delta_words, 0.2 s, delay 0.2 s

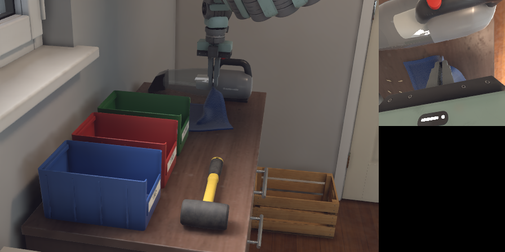R 95 548 1624, 0 100 0, 98 0 -20, 5. Camera 1479, 1 40 92, 100 -3 0

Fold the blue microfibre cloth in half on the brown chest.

R left 55 down 9 away 14 tipaway 0 open 2
